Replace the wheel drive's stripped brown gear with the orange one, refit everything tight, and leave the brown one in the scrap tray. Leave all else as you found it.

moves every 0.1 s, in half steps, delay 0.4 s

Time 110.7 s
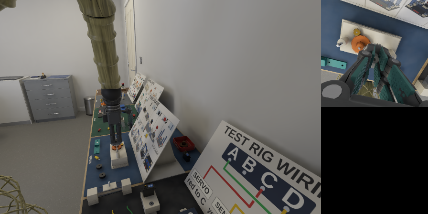C520 R450600415500600500531500405010e455442347

hold
hold
R501506498
R503512499
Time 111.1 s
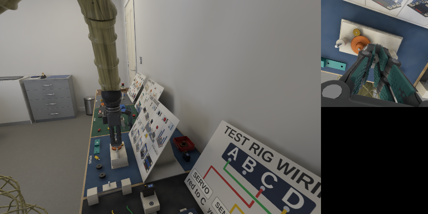C520 R450601415500600500531500405010e456444348

R502518501
R500518500
R500512500
hold
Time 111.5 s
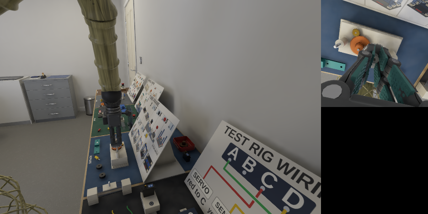C520 R450602415500600500531500405010e456444348

hold
hold
R501510503
R501520503
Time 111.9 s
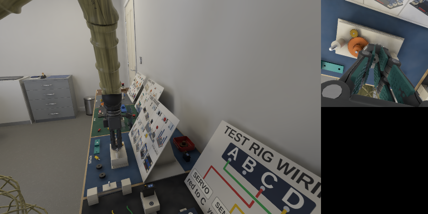C520 R450605415500600500531500405010e457446350

R501522503
R501516503
R501508503
hold
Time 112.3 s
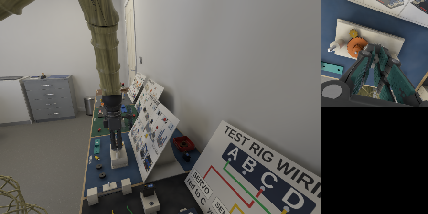C520 R450607415500600500531500405010e457446351

hold
R501502503500500500513
hold
hold
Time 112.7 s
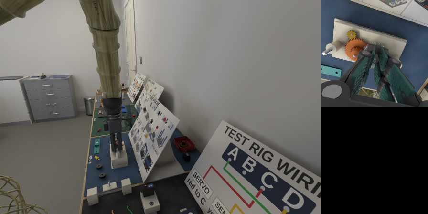C520 R450609415500600500531500405010e458448354

hold
R498492499
R499478497e499490478
R500464500e498484469
R500458500e494480467
